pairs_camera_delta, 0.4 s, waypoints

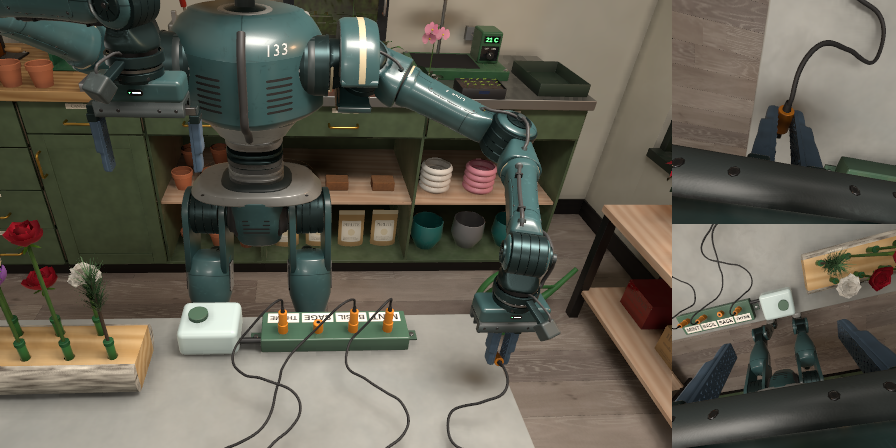R -252 -87 703, -4 83 56, -100 0 -7, 110. L 275 224 866, -4 86 51, -100 0 -7, 14. Base. Camera 1562, 4 -83 -56

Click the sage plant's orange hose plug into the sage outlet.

R: position x=+0 y=+0 z=+0 | L: position x=-62 y=-77 z=-26 rotation rx=-22.5 ry=-0.3 rz=-1.6 grip=-14 | base forward=+0 left=+0 turn_left=+0.0
